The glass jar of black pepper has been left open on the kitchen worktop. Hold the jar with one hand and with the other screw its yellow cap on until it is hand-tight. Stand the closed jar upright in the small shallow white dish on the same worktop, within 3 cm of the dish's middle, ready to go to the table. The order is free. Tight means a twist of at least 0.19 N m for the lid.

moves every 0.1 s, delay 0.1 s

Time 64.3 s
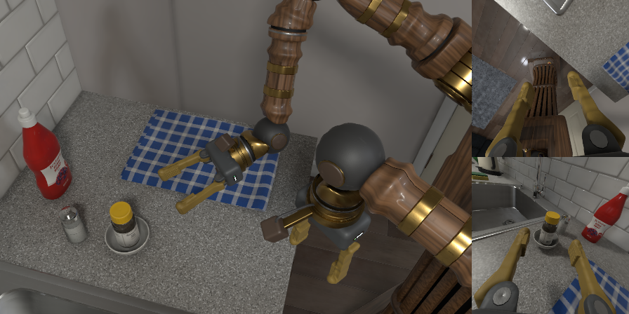C549 R477670375414524455454500589070e544590434 L536646329500600501438499578060e599600285

hold
hold
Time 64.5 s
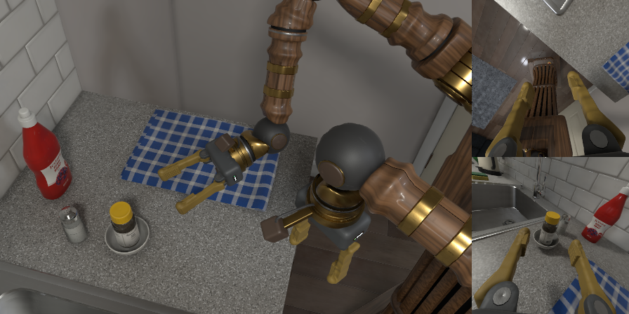C549 R477670375414524455454500589070e544590434 L536646329500600500438499578060e599600285

done
